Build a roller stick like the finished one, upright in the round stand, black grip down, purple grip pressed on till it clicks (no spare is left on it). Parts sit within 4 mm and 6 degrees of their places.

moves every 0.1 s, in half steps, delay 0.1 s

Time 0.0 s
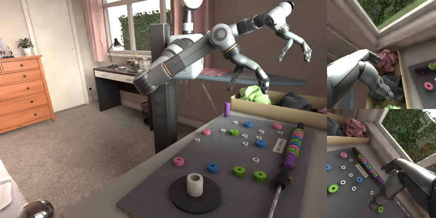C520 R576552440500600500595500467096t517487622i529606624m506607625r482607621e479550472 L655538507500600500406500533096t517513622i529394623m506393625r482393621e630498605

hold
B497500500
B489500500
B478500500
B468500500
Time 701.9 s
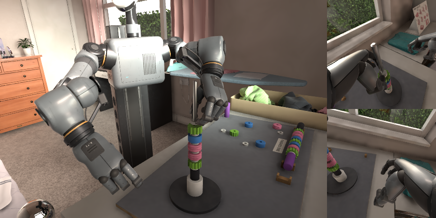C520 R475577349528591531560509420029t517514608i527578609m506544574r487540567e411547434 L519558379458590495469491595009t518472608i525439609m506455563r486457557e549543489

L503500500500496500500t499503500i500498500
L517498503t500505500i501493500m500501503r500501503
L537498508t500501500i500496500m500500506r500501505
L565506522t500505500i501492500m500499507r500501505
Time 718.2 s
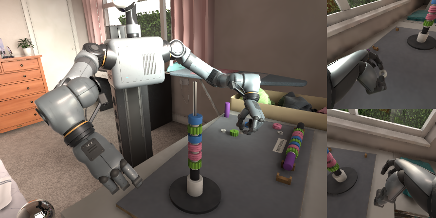C520 R475577349528591531560509420029t517514608i527578609m506544574r487540567e411548434 L573594436458591493465492593008t516472608i525439610m506455564r487458556e574565549

L449430443
L450430440
L450430440500502500500
L451430442
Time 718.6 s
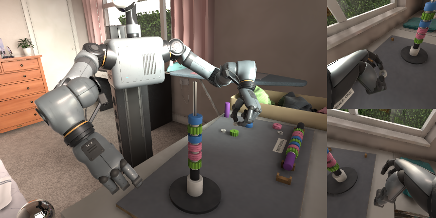C520 R475577349528591531560509420029t517514608i527578609m506544574r487540567e411548434 L562579423458591493466491594008t516472608i525439610m506455564r487458556e574562533

L451430442
L449430443
L449430443499502498500e487458428
L451430442t503492497m500500499r500499500
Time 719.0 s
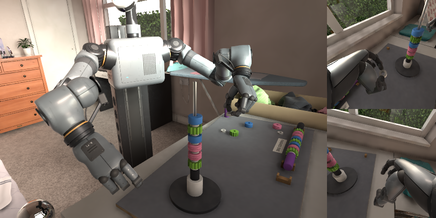C520 R475577349528591531560509420029t517514608i527578609m506544574r487540567e411548434 L549561408459591494467491594008t516472608i525439610m506455564r487458556e571554517

L451430442498502501500
L448430441
L451430442
L451430442500502500500
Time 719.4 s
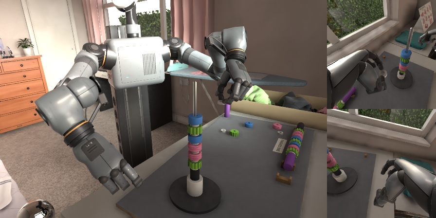C520 R476577349528591531560509420029t517514608i527578609m506544574r487540567e411548434 L540548397458591494468491594008t516472608i525439610m506455563r486457556e565543501

L449430443
L450430445
L455436448
L468452462497500500500
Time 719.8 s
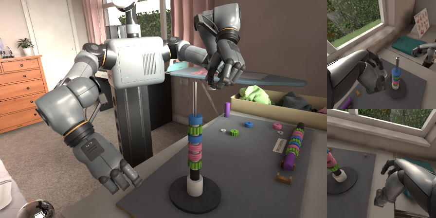C520 R475577349528591531560509420029t517514608i527578609m506544574r487540567e411548434 L529533384458591495470491595008t516472608i525439610m506455563r486457556e554529488

L478470476
L490486490
hold
hold
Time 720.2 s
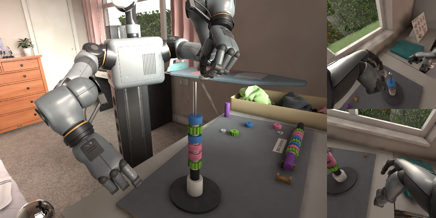C520 R475577349528591531560509420029t517514608i527578609m506544574r487540567e411548434 L525527380458591495470492595008t516472608i525439610m506455563r486457556e550525485

hold
hold
L489498498
L479496498502500499500
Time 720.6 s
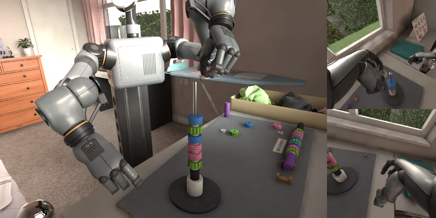C520 R476577349528591531560509420029t517514608i527578609m506544574r487540567e411548434 L524527379458591494469492595008t516472608i525439610m506455563r486457556e550525485

L476496498
L478500496502500499500
L484504499
L493504500
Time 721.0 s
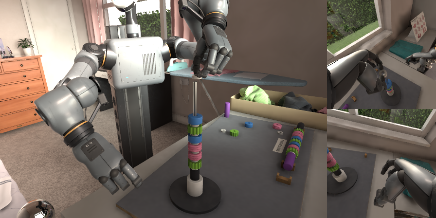C520 R475577349528591531560509420029t517514608i527578609m506544574r487540567e411548434 L519527379459591495469491595008t516472608i525439610m506455563r486457556e547524484

L498508501
L498512501
L498516501
L500524500t504492497
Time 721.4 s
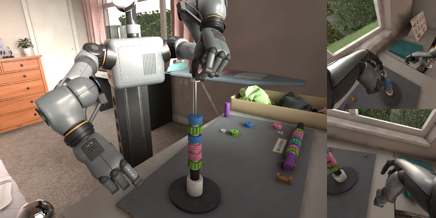C520 R475577349528591531560509420029t517514608i527578609m506544574r487540567e411548434 L519529379459591495469491595008t516472608i525439610m506455563r486457556e547526484

L502538499
L500552500
L500572500
L500584500e511544515
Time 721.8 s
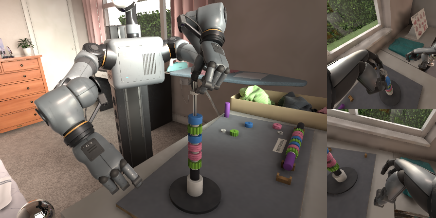C520 R475577349528591531560509420029t517514608i527578609m506544574r487540567e411548434 L519541379459591495469491595008t518472608i525439610m506455563r486457556e549533486

L500566500
L501538502t501494497i499506496
L500516503t501498499i500502499
L498504501502498499500t500501500i500499500
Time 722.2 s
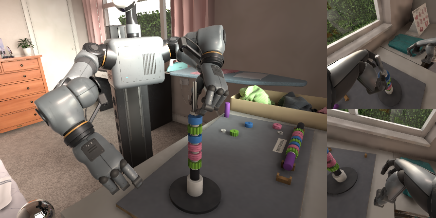C520 R475577349528591531560509420029t517514608i527578609m506544574r487540567e411548434 L519551379459591495469491595008t518472608i525439610m506455563r486457556e550538488

L500498500502496499500t500502500
L503498500500496500500t500503500i500498500
L517498503t500505500i501493500m500501503r500501503
L537498508t499501500i500496500m500500506r500501505
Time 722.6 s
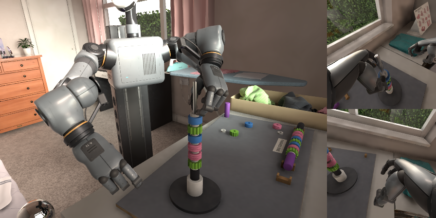C520 R475577349528591531560509420029t517514608i527578609m506544574r487540567e411548434 L520551379459591495467491594013t518475608i525436610m506455563r486457557e550538488

L564504523501496502500t499505500i501492500m500499507r500501505
L584512541500492500500t499510501i501489499m500500506r500501505
L585522560498486501500i501489499m500500505r500501505
L577532573498482501500t500506499m500501504r500501505
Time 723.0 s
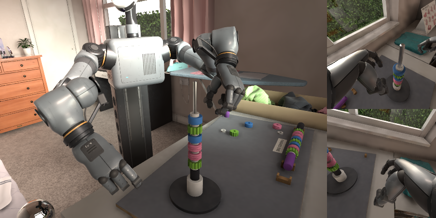C520 R475577349528591531560509420029t517514608i527578609m506544574r487540567e411547434 L536554387459591492461491592027t517484609i527425609m506456571r487459563e560544497

L571538577500480500500t500501499m500501503e554544579
L569538576500478500500
L569538576501480502500m500500501
L569538576500480503500
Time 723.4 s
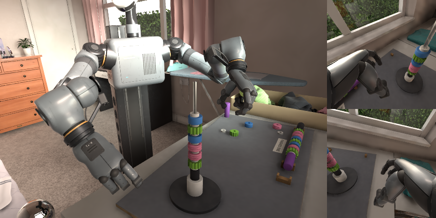C520 R475577349528591531560509420029t517514608i527578609m506544574r487540567e411547434 L552562404460591485447491584029t517485608i527422609m506457574r487460567e570553515

L571538577498480501500
L569540579500480500500
L569538579501480502500
L569538576501480502500
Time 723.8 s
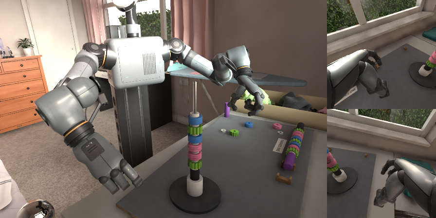C520 R476577349528591531560509420029t517514608i527578609m506544574r487540567e411547434 L568571421462590478435491575029t517485608i527422609m506456575r487459567e575560535

L569538576500480500500e510510586
L569540576500480500500e506506587
L569538576500480500500
L571538577500480500500
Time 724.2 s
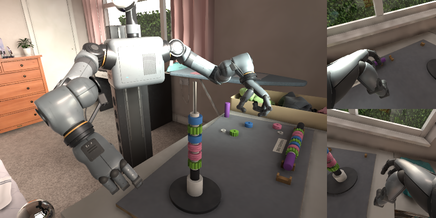C520 R476577349528591531560509420029t517514608i527578609m506544574r487540567e411547434 L585580439467590471422492563029t517485608i527422609m506456575r487459567e576562554

L568540577498480501500
L569540576498478501500
L569538576500478500500
L571538577500480500500
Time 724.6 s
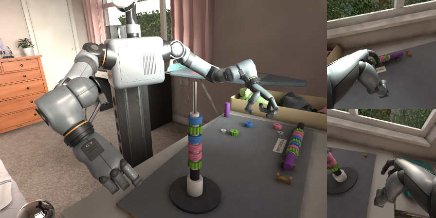C520 R475577349528591531560509420029t517514608i527578609m506544574r487540567e411547434 L599588454471589465414491551029t517485608i527422609m506456575r487459567e572564571

L569538576500480500500
L568540577500480500500
L568540577501480502500e479498547
L568540577501478502500e480498541
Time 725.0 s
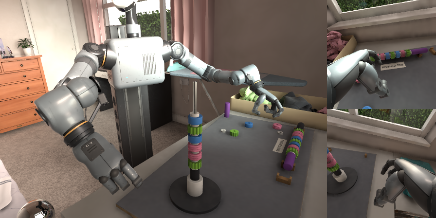C520 R475577349528591531560509420029t517514608i527578609m506544574r487540567e411548434 L617597473476589461407491535029t517485608i527422609m506456575r487459567e567564582

L568538574500478500500e480502534
L563536570500480500500e481504528
L547526552500486500500e486502518
L532518534500492500500e491502509
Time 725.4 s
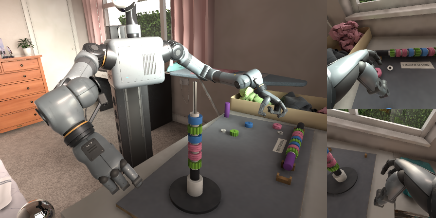C520 R476577349528591531560509420029t517514608i527578609m506544574r487540567e411548434 L628604485481588458403490524029t517485608i527422609m506456575r487459567e564564588

L514508517499496498500e496502505
hold
hold
hold
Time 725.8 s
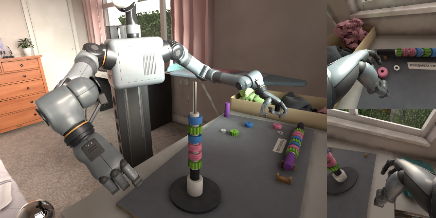C520 R475577349528591531560509420029t517514608i527578609m506544574r487540567e411548434 L630605487482588457403491522029t517485608i527422609m506456575r487459567e563564589

hold
L509512496
L518526494
L524540492
L524548492
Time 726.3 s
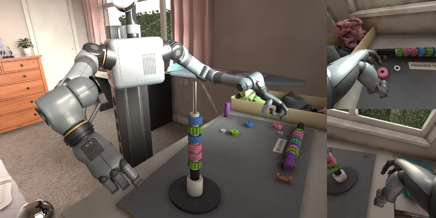C520 R475577349528591531560509420029t517514608i527578609m506544574r487540567e411548434 L634610486482588457403491522029t517485608i527422609m506456575r487459567e564566586

L515544494
L506534498500498500500t500497499i500503500
L501516502t500495499i499505500
L498506501500498500500t500495500
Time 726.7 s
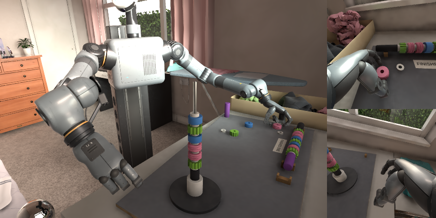C520 R475577349528591531560509420029t517514608i527578609m506544574r487540567e411548434 L636617485482588457403491522028t517484608i527423609m506456575r487459567e564568583

L497500500500496500500t500495500i499505500
L500500500500496500500i499505500
L500500500500496500500i500505500
Lt500502500i500501500
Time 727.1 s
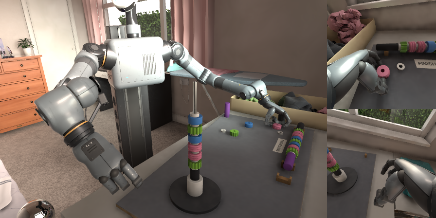C520 R475577349528591531560509420029t517514608i527578609m506544574r487540567e411548434 L636618485483588456402491519020t517479608i526429609m506456575r487459567e563569583

L500498500500498500500t500499500i500502499m500500499r500500499
L500500500500496500500t501496499i500504498m500500497r500500497
L500500500500496500500t501494499i500505498
L498498501m500500497r500500497
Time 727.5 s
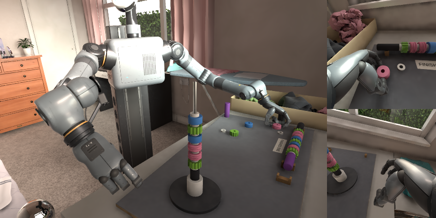C520 R476577349528591531560509420029t517514608i527578609m506544574r487540567e411548434 L636618485484588456402491517019t517479608i526430608m506456573r487459565e563570582

L498488501500498500500t500493498i499507498m500500497r500500497
L500478500m500500497r500500497
L500462500m500500497r500500497
L500452500m500500497r500500497
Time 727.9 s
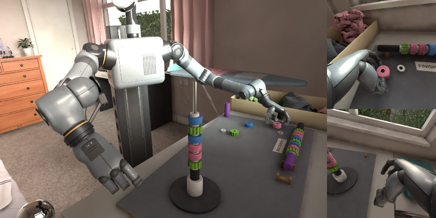C520 R476577349528591531560509420029t517514608i527578609m506544574r487540567e411548434 L636614485484588456402490516018t516478607i526430609m506456569r487459561e563569583

L500466500t502494499m500500497
Lm500500497r500499497
hold
Lm500499498
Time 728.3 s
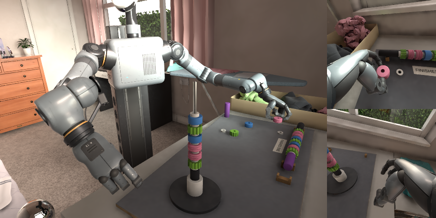C520 R475577349528591531560509420029t517514608i527578609m506544574r487540567e411548434 L636609485484588456402491516018t517478608i526430609m506456566r487459558e564567584

L499498498
L490490490500504500500m500499498r500499499
L478482479500508500500
L459470460500512500500e511490495
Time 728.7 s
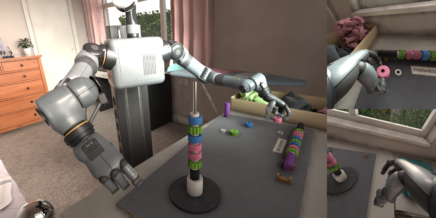C520 R476577349528591531560509420029t517514608i527578609m506544574r487540567e411548434 L632606482483588457402490520019t517478608i526430609m506455563r486458556e564567583

L446458445500516500500e516488488
L437450437500518500500e518490480
L435448434500520500500e518492474
L433450435500520500500e521490470
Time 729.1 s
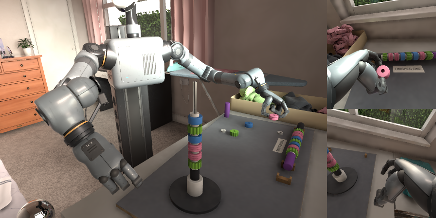C520 R475577349528591531560509420029t517514608i527578609m506544574r487540567e411548434 L618595468477589460406491533019t517478608i526430609m506455563r486458556e568565580

L433450435498520501500
L433448435498520501500
L435448434501520502500
L436448435501520502500
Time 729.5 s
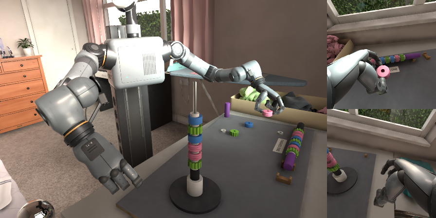C520 R475577349528591531560509420029t517514608i527578609m506544574r487540567e411548434 L605585456472588463411490545019t517478608i526430609m506455563r486458556e573563571

L435448434500520500500
L433450435500520500500
L433450435498520501500
L435448434498520501500
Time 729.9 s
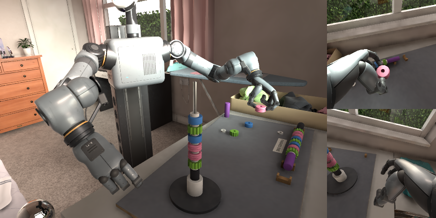C520 R475577349528591531560509420029t517514608i527578609m506544574r487540567e411548434 L590574441466589468419491558019t517478608i526430609m506455563r486458556e577561557

L435448434498520501500
L435448434500520500500
L433450435500520500500
L433448435498518501500
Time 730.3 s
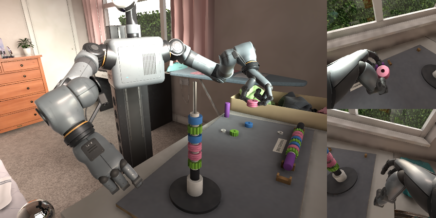C520 R476577349528591531560509420029t517514608i527578609m506544574r487540567e411548434 L575563427462589474429490570019t517478608i526430609m506455563r486457556e578557540

L433448435498518501500
L433448435500520500500
L433448435500520500500
L435448434498520501500e482462424
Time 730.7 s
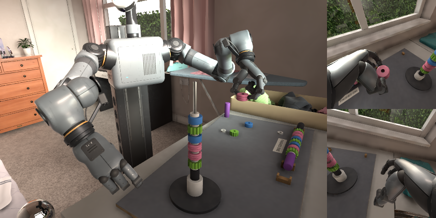C520 R476577349528591531560509420029t517514608i527578609m506544574r487540567e411548434 L558550411457588481442490581019t517478608i526430609m506455563r486458556e575551522

L435450434498520501500
L434450436499518498500
L433448435499518498500
L433448435498520501500
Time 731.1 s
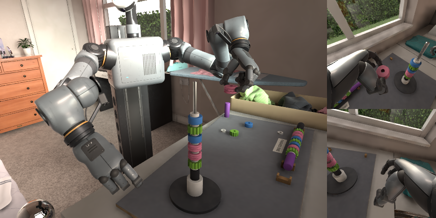C520 R476577349528591531560509420029t517514608i527578609m506544574r487540567e411548434 L545540398456589486453490588019t517478608i526430609m506455563r486458556e568542505

L433448435498520501500
L436452438498518501500
L441454442498516501500
L453464455500512500500
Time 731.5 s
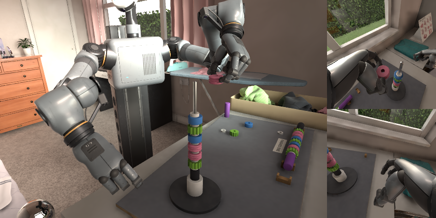C520 R475577349528591531560509420029t517514608i527578609m506544574r487540567e411548434 L531530384453588493467490594019t517478608i526430609m506455563r486458556e557529490

L472476471499508498500
L488490487497504500500
hold
hold
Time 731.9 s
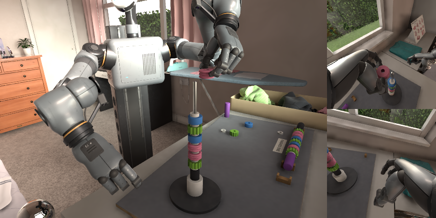C520 R475577349528591531560509420029t517514608i527578609m506544574r487540567e411548434 L527527380454588495471491595019t517478608i526430609m506455563r486458556e552525487

hold
hold
L486498498
L473498497501500502500
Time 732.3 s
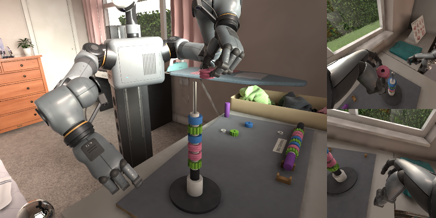C520 R476577349528591531560509420029t517514608i527578609m506544574r487540567e411548434 L526527380454588494470491595019t517478608i526430609m506455563r486458556e552525487

L468500496
L471500494500500503500
L480502497
L490506500
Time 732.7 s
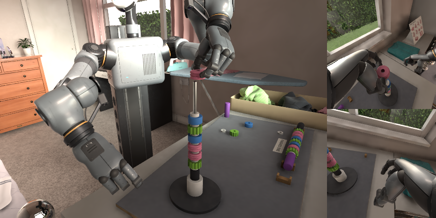C520 R475577349528591531560509420029t517514608i527578609m506544574r487540567e411548434 L520527379452588494471490595019t517478608i526430609m506455563r486458556e549525485

L496510501
L498510501
L500516500
L500524500
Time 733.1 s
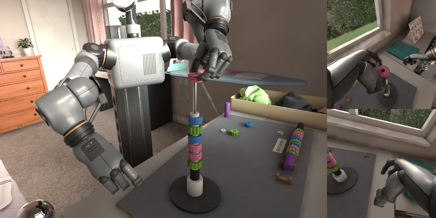C520 R475577349528591531560509420029t517514608i527578609m506544574r487540567e411548434 L519530379452588494471490595019t517478608i526430609m506455563r486458556e550527486

L500536500
L500548500
L501566502e513532511
L500572500e511536515
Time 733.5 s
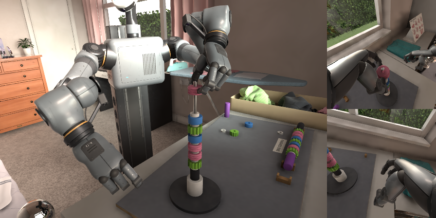C520 R475577349528591531560509420029t517514608i527578609m506544574r487540567e411548434 L519543379452588495470490595019t517478608i526430609m506455563r486458556e551533487

L500558500
L498534501t502495498i500506498
L498514501t501498500i500502500
L500504503500498500500t500501500i500499500
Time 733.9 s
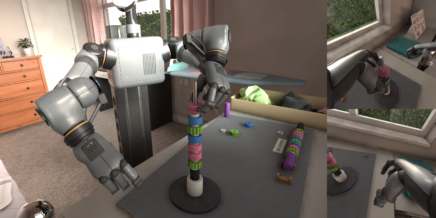C520 R475577349528591531560509420029t517514608i527578609m506544574r487540567e411547434 L519549379452587494471490595019t517478608i526430609m506455563r486458556e552538489

L501500502500496500500t499502500i500499500
L503500500t499502500i500498500
L517498503500498500500t500503500i500498500
L537498508t501498499i500502499m500501512r500502510
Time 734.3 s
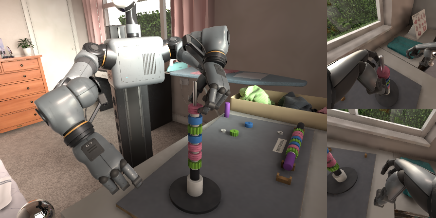C520 R475577349528591531560509420029t517514608i527578609m506544574r487540567e411547434 L522549380452588493468490594023t516481608i526428609m506455563r486458556e552538490

L562502522502494499500t501495499i500505499m500501511r500502509
L583512536502486499500t501497500i500502500m500501510r500502509
L586526551500476500500t500499500i500501500
L578538564500470500500t500497499i500503499m500500499r500499500
